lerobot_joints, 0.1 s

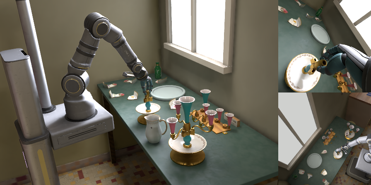R joints 33 22 40 128 8 0 -33, 464 84 170, 0 -1 -100, 90 43 0, 18, tips 12 22 105, 20 53 106, 5 53 105. Torso joints 566. Base. Camera -256 -1151 761, 44 81 -38, 86 -50 -7
{"j1.pos": 32.9, "j2.pos": 22.2, "j3.pos": 40.2, "j4.pos": 128.2, "j5.pos": 8.1, "j6.pos": 0.0, "j7.pos": -32.7, "grip.pos": 23, "thumb_x.pos": 12.1, "thumb_y.pos": 22.1, "thumb_z.pos": 104.6, "index_x.pos": 20.3, "index_y.pos": 52.7, "index_z.pos": 105.7, "middle_x.pos": 5.1, "middle_y.pos": 53.4, "middle_z.pos": 105.5, "t1.pos": 565.8, "forward.pos": 0.0, "left.pos": 0.0, "turn_left.pos": 0.0}

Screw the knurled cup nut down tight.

{"j1.pos": 51.6, "j2.pos": 36.1, "j3.pos": 57.4, "j4.pos": 121.6, "j5.pos": -4.5, "j6.pos": 12.9, "j7.pos": -48.9, "grip.pos": 27, "thumb_x.pos": 12.1, "thumb_y.pos": 20.1, "thumb_z.pos": 103.6, "index_x.pos": 20.2, "index_y.pos": 54.2, "index_z.pos": 105.2, "middle_x.pos": 5.1, "middle_y.pos": 56.4, "middle_z.pos": 104.5, "t1.pos": 565.7, "forward.pos": 0.0, "left.pos": 0.0, "turn_left.pos": 0.0}
